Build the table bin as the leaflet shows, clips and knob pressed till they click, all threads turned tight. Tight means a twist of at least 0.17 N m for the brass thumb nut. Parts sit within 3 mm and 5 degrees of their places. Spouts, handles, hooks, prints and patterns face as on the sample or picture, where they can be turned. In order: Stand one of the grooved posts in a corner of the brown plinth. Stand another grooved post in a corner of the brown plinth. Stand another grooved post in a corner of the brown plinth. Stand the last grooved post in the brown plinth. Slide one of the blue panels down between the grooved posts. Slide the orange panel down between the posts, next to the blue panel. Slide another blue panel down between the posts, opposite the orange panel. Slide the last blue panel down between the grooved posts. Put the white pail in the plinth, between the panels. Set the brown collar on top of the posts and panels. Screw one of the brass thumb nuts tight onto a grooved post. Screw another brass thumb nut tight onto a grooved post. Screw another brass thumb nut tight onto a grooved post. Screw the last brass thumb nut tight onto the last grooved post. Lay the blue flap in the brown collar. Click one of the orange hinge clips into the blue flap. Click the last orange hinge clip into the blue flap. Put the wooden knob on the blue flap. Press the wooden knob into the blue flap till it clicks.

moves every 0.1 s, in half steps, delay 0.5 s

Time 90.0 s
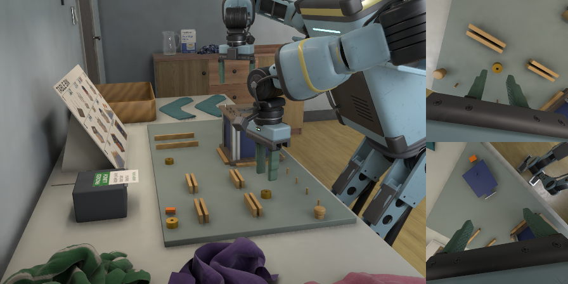C519 R520565602499600499593501462098e542496675 L532595465501600499456501590038e584511417

R498500500500500500500
hold
R500500500
L500508500
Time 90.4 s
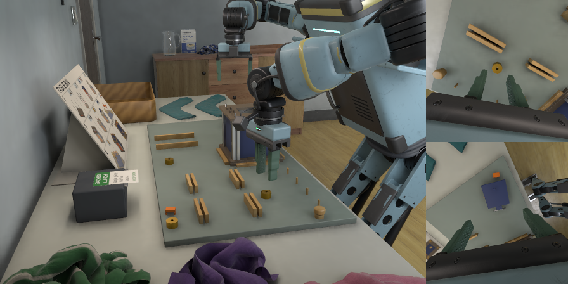C519 R520565616499600500599501489098e554505686 L532595465500600499456501590038e584511417

L500524500502500500500
L500540500
L500554500
L502552502
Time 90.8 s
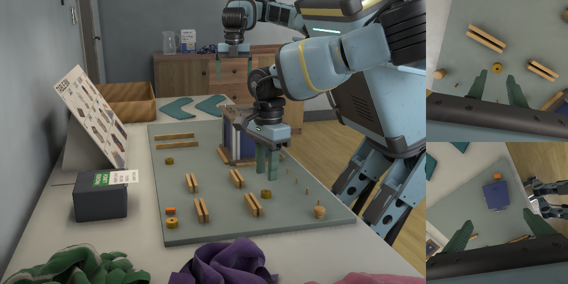C519 R519565617499600500599501490098e554505686 L532595465500600499456501590038e584511417

L502534500
L500514500
hold
hold
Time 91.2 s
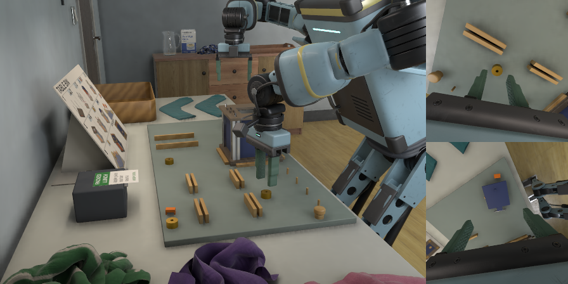C519 R519565617499600500599501490098e554505686 L532600466500600500456500590038e583513417

L500500500500500500478
hold
hold
hold
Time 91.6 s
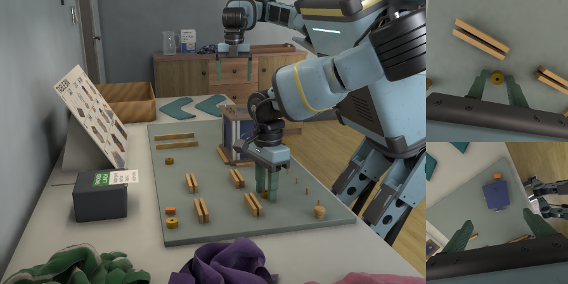C519 R519565617499600500599501490098e554505686 L533608466500600500456500590038e581517418

hold
L500500500500500500491
Le498496502
hold
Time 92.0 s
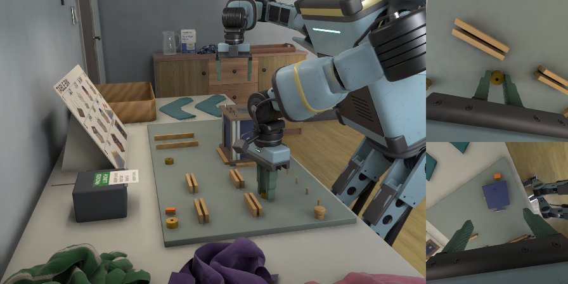C519 R519565617499600500599501490098e554505686 L533608466500600500456500590024e581517418

hold
L500486500
L500468502
L497442514500492500500
L494424530500482500500e496464504
L485420557500466500500e470458522
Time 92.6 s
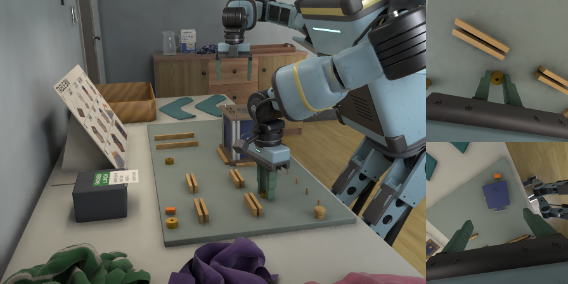C519 R519565617499600500599501490098e554504686 L533608466500600500456500590023e581516418

L479426583500452498500e445462540
L474428594500444498500e438460547
L476434594500442498500e435462557
L474428596502442500500e441456563
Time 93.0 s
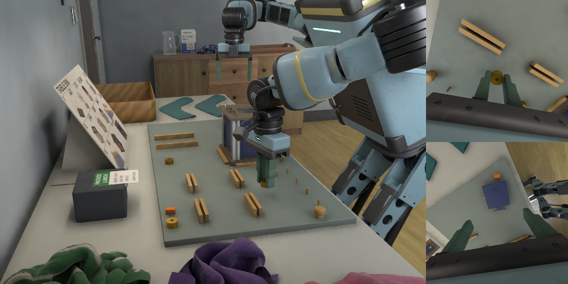C519 R519565616499600500599501490098e554504686 L532599468500600500452500588023e582514417

L476432596502442500500
L474434598500442502500
L476448598500444500500
L477468590500452500500e456472575
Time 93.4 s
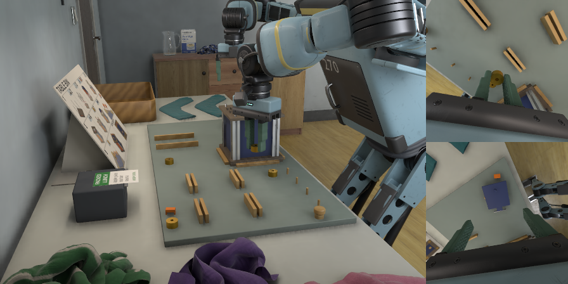C519 R519565617499600500599501490098e554505686 L527582485501600500424501565023e572505424

L482490575502462500500e465486563
L488508545502476500500e477500540
L495518518500490500500e489504517
L498512502e496506504
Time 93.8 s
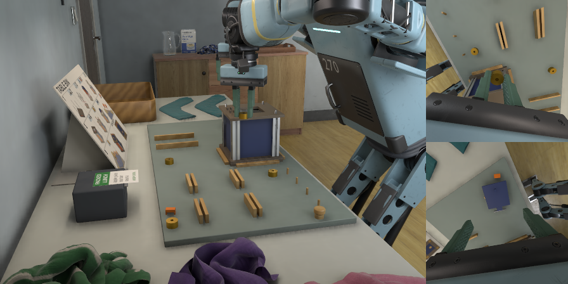C519 R519565617499600500599501490098e554505686 L521568506500600499404501527023e559496439

Le500502498
hold
L500498502
L500502500500498500500
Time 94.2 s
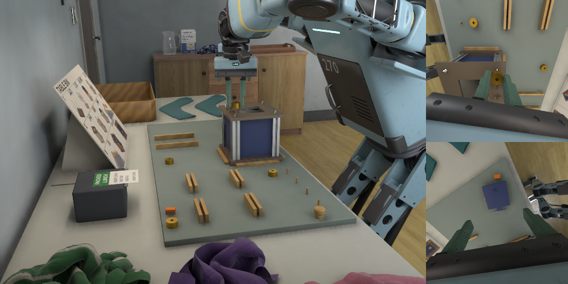C519 R519565617499600500599501490098e554505686 L517567519501600500400501503023e551493452

L500504500500494500500
L500506500500488500500
L500510500500486500500
L500514500500486500500
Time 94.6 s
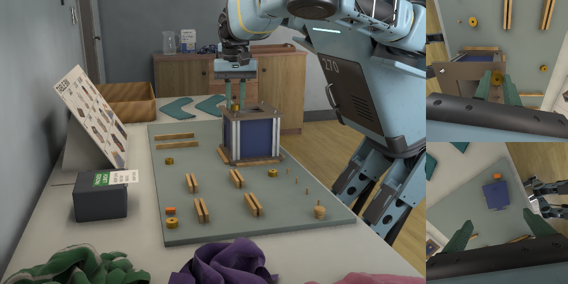C519 R519565617499600500599501490098e554505686 L517568519501600500400501503023e550493453

L500516498
L500514498
L500508500
hold
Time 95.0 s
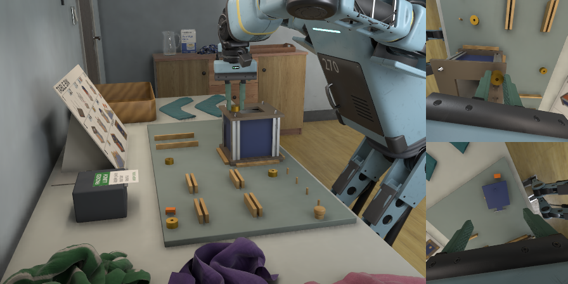C519 R519565617499600500599501490098e554505686 L517569519501600500400501497023e550493453

hold
hold
L500502500500548500500
L500502500500598500500e498514494
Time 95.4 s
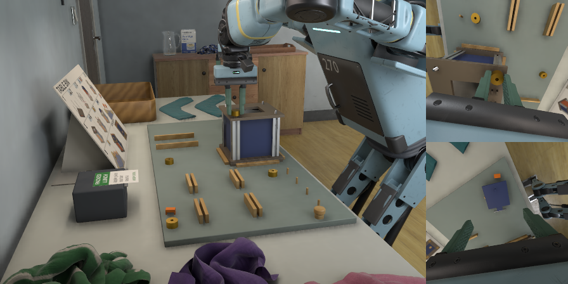C519 R519565617499600500599501490098e554505686 L517572519501600500400500492023e550495453

L500502500500618500500
L500502500500620500500e498514494
L500502500500618500500
L500502500500618500500e498514496
L500502500500618500500
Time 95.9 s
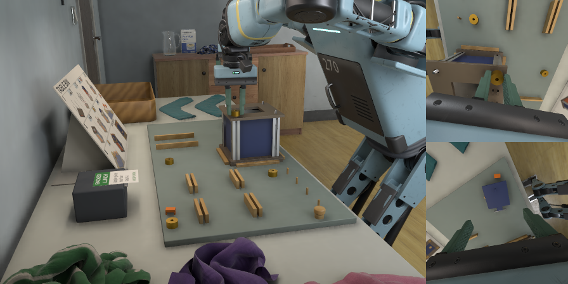C519 R519565617499600500599501490098e554505686 L517572519500600499400500506023e549496453

L500502500500620500500e498512498
L500502500500620500500
L500502500500618500500e498514498
L500502500500618500500
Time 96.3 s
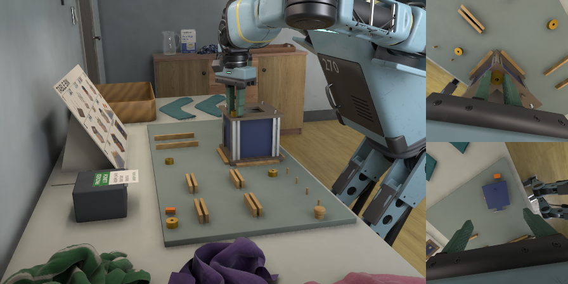C519 R520565617499600500599501490098e554505686 L517572519500600499441501581023e549499452

L500502500500618500500e500508496
L500502500500618500500
L500502500500620500500e500508496
L500502500500620500500
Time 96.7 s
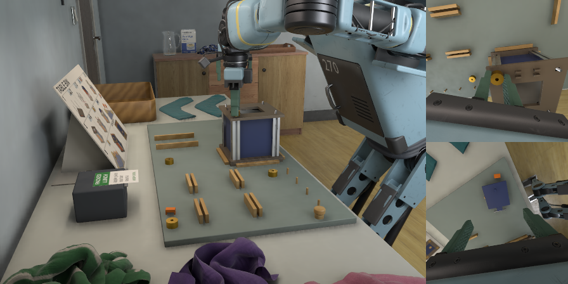C519 R519565617499600500599501490098e554505686 L517572519500600500526500596023e549502451

L500502500500618500500e500510496
L500502500500618500500
L500502500500618500500e500510496
L500502500500618500500
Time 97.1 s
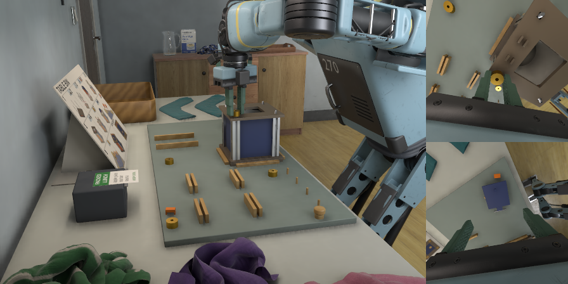C519 R519565617499600500599501490098e554505686 L517572519500600499591500541023e549504450

L500502500500620500500e500506498
L500502500500620500500
L500502500500618500500e500504498
L500502500500618500500
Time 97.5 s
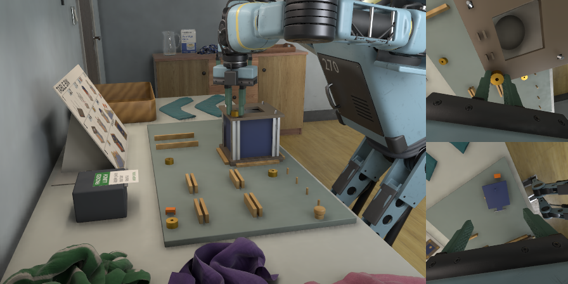C519 R519565617499600500599501490098e554505686 L517572519500600499589500454023e548506450

L500502500500618500500e500506498
L500502500500620500500
L500502500500610500500
L500502500500568500500e500502500
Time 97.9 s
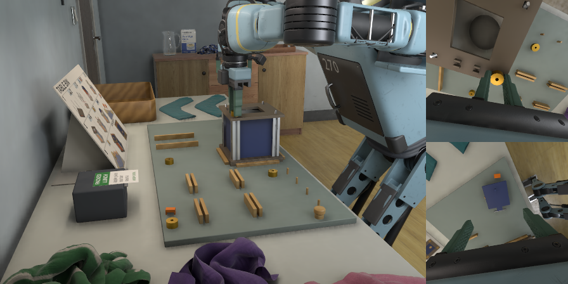C519 R519565617499600500599501490098e554505686 L517572519500600500520500402023e548508450

L500502500500526500500
hold
hold
L500502500500498500510
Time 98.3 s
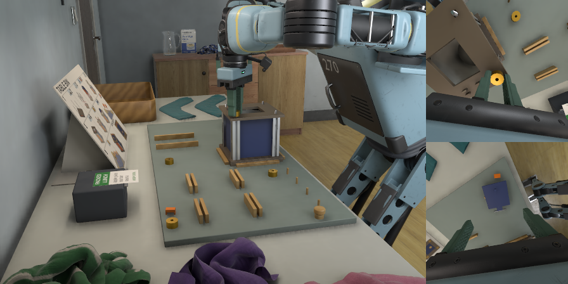C519 R519565617499600500599501490098e554505686 L517572519500600500436500423023e548509449

L500502500500498500509
L500502500
hold
L500500500500492500500
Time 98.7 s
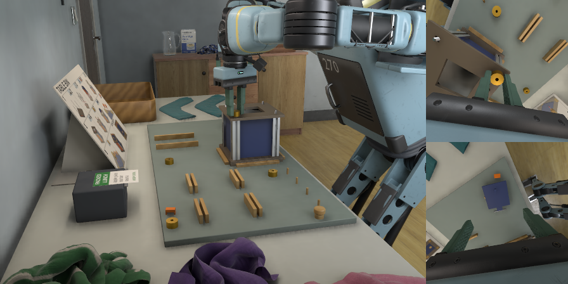C519 R519565617499600500599501490098e554505686 L517572519500600500416500446023e548509449

L500500500500454500500
L500498500500410500500e500496500
L500498500500388500500
L500500500500384500500e500492502
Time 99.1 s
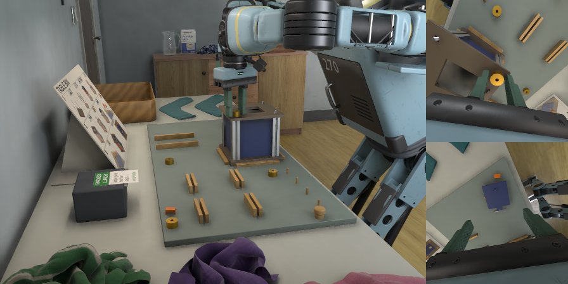C519 R519565617499600500599501490098e554505686 L517573519500600500416500446032e548510449

L500500500500382500500
L500500500500382500500e500488504
L500500500500382500500
L500500500500382500500
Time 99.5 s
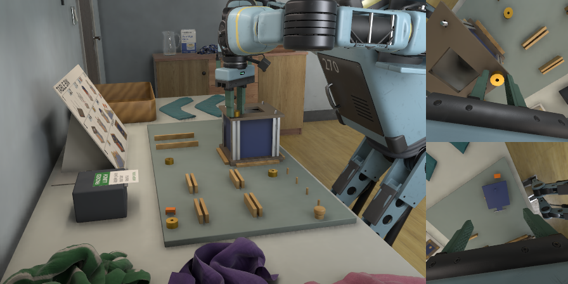C519 R519565617499600500599501490098e554505686 L517573519500600500439500421032e548509449

L500500500500380500500e500490504
L500500500500380500500
L498500500500382500500
L500500500500382500500e500492502
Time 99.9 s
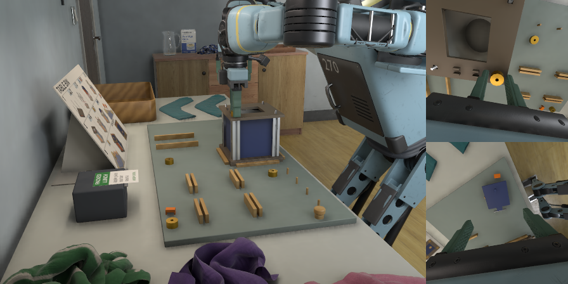C519 R519565617499600500599501490098e554505686 L517573519500600500523500403032e548508450

L500500500500382500500
L500500500500382500500e502488500
L500500500502380500500
L500500502502380500500e502490500
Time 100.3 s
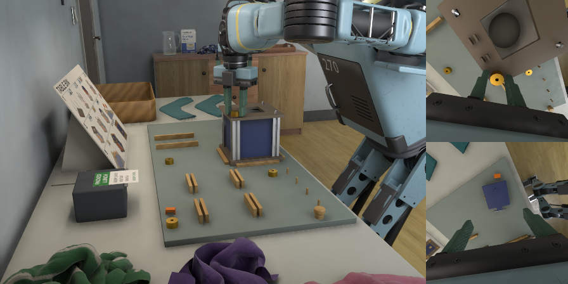C519 R519565617499600500599501490098e554505686 L517572519500600500590500457032e548506450

L500502500500382498500
L500498500500382500500e500488506
L500500500500382500500
L500500500500382500500e502482504
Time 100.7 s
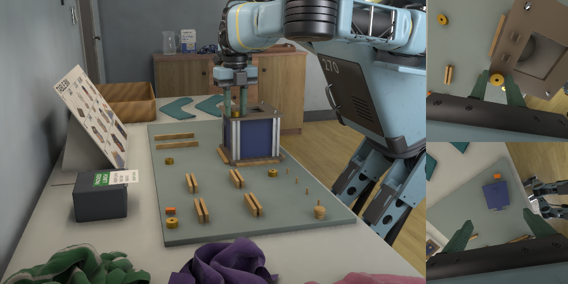C519 R519565617499600500599501490098e554505686 L517573519500600499591500542032e549504450

L500500500500382500500
L500498500502380500500
L500500500502380500500e502488502
L500500500500382500500
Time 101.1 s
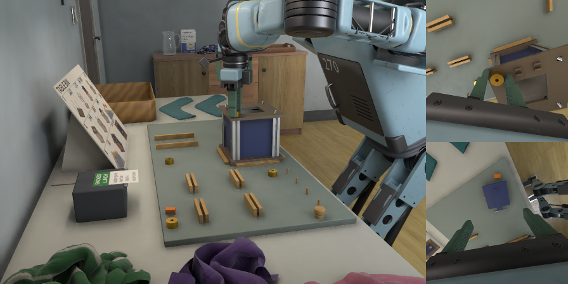C519 R519565617499600500599501490098e554505686 L517573519500600500523500597032e549502451

L500500502500382500500e500484506
L500500500500386500500
L500500500502426500500
L500502500502472500483
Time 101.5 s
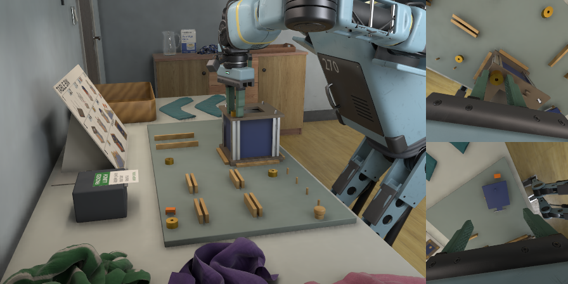C519 R519565617499600500599501490098e554505686 L517572519500600500439500579032e549499451

L500500498500496500500
hold
hold
L500498500500506500500
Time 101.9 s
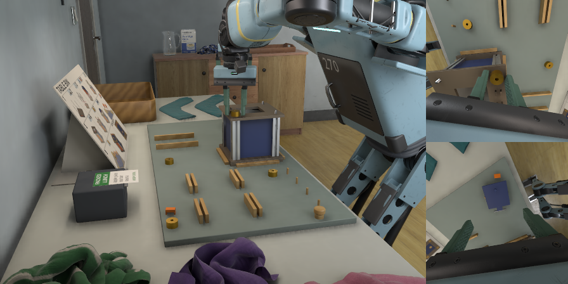C519 R519565617499600500599501490098e554504686 L517572519500600499400500504032e549496453

L500500500500544500491e500498504
L500500500498590500500
L500500500498614500500
L498500500500618500500e498514496
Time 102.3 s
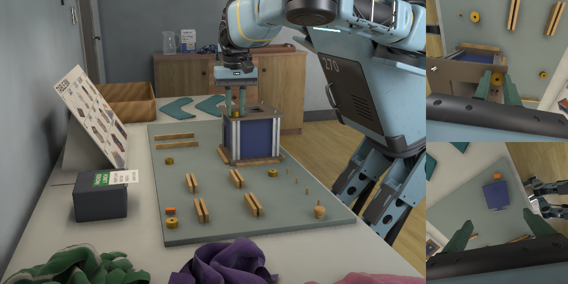C519 R519565617499600500599501490098e554504686 L517573519500600500400500491024e549496452

L498500500500618500500
L498500500500618502500
L498500500500620502500e498510500
L498500500500620502500
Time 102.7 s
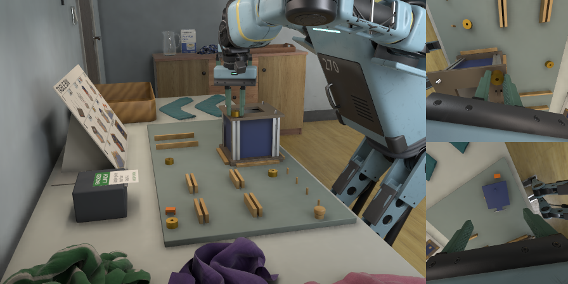C519 R520565617499600500599501490098e554505686 L517573519500600500403500525023e549497452

L498500500500618502500
L498500502500618502500e498510500
L498500502500618502500
L498500502500620502500e500504498
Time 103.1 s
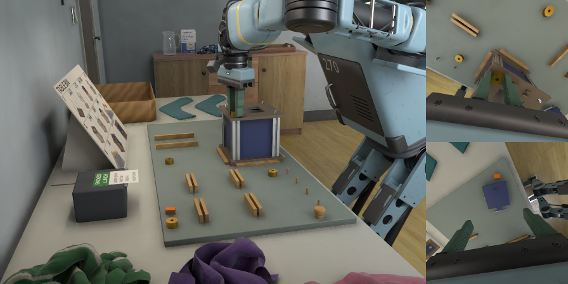C519 R520565617499600500599501490098e554505686 L518573519501600500458500591023e549501451

L498500502500620502500
L498500502500618502500
L498500502502618502500e500510496
R500500500 L500500502502620502500
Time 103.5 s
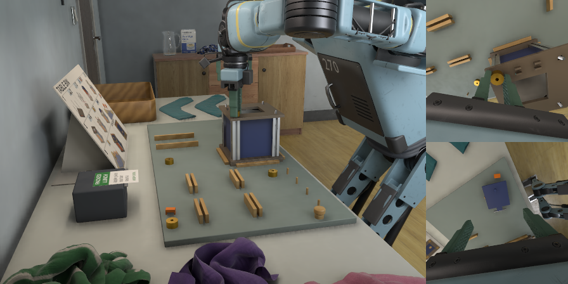C519 R519565617499600500599501490098e554505686 L518573519501600500544500590023e549503450

L500500502502620502500e500506498
L500500502502618500500
L500500502502618500500e500506498
L500500502502620500500
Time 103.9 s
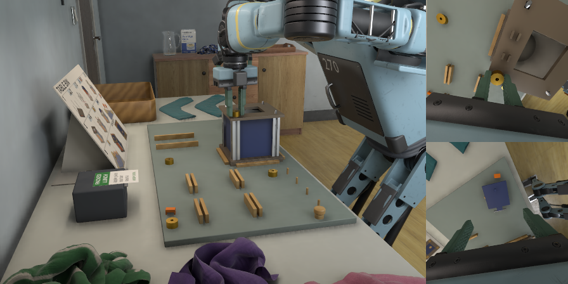C519 R519565617499600500599501490098e554505686 L517573519501600499598499522023e548505450

L502500502502620500500
L502500502502618500500e500508498
L502500502502618500500
L502500500500618500500e500502500
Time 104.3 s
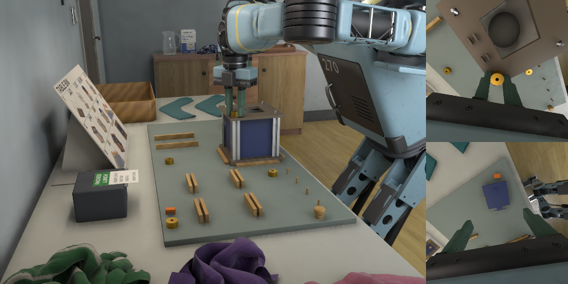C519 R519565616499600500599501490098e554505686 L517573519500600499578499438023e548507450

L502500500500618500500
L502500500500614500500
L502500500500576500500
hold
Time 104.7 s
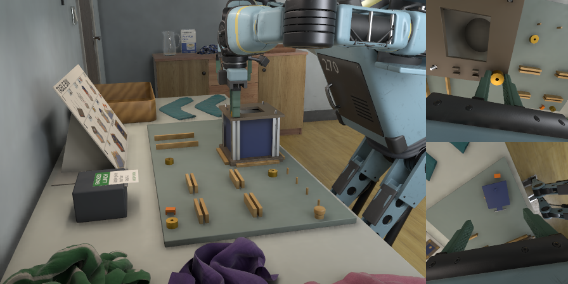C519 R519565616499600500599501490098e554505686 L517573519500600499500499400023e548508450

hold
hold
L500500498500500500510
L500500498500500500509
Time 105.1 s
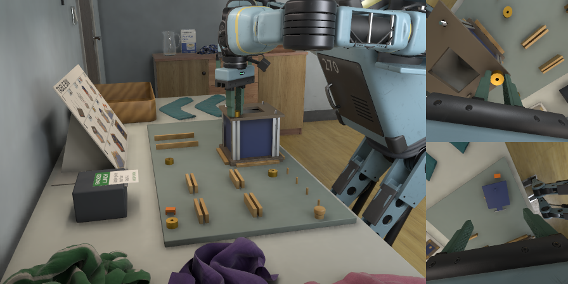C519 R519565617499600500599501490098e554505686 L517573519500600499424500436023e548510449

hold
hold
L500500502500478500500e500492502
L500500502500430500500
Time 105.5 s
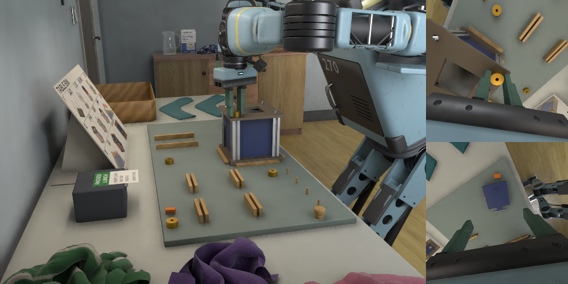C519 R519565617499600500599501490098e554505686 L517573520500600500416500446023e548511449

L500500500500394500500e500492502
L500500498500384500500
L500500500502382500500e502490498
L500500500502382500500
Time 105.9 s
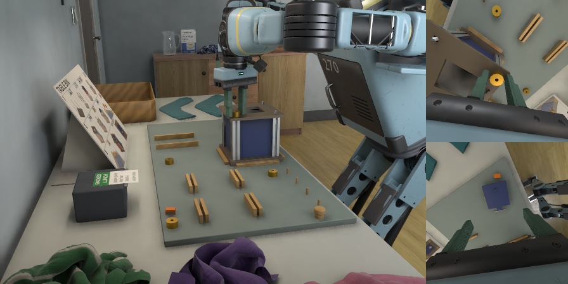C519 R519565616499600500599501490098e554505686 L517573519500600500417500444032e548511449

L500500500500382500500
L500500500500382498500e500492502
L500500500500380500500
L500498500500380500500
